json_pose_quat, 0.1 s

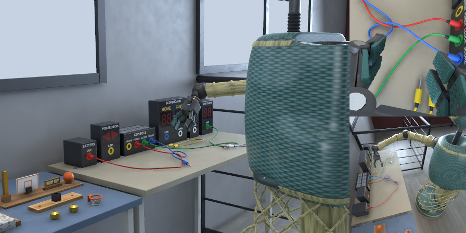R 804 -168 125, -14 71 -69, 98 20 0, 70. Base. Camera -850 1317 515, 74 -65 -15, -66 -75 0
{"arm": {"position": [0.804, -0.168, 0.125], "rotation": [0.307, -0.582, -0.710, -0.250], "gripper": 0.070}, "base": [0.000, 0.000, 0.000]}

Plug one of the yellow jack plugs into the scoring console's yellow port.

{"arm": {"position": [0.839, -0.192, 0.106], "rotation": [0.281, -0.639, -0.661, -0.274]}}
